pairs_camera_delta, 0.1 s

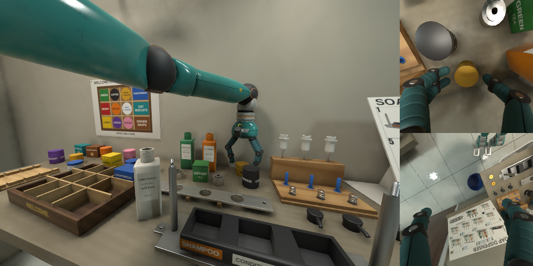R 470 -204 -36, 0 99 15, -76 -10 64, 126, tips 0 -75 146, 12 74 147, -12 74 147. L 154 105 482, -1 99 14, -80 -9 59, 60, tips 0 39 145, 12 -38 147, -12 -38 147. Base. Head 40 8. Camera 220, 0 -99 -14

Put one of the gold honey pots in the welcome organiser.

R: position x=+0 y=+0 z=+0 | L: position x=+0 y=+1 z=-1 grip=-1 thumb thumb_x=+0 thumb_y=+0 thumb_z=+0 index index_x=+0 index_y=+0 index_z=+0 middle middle_x=+0 middle_y=+1 middle_z=+0
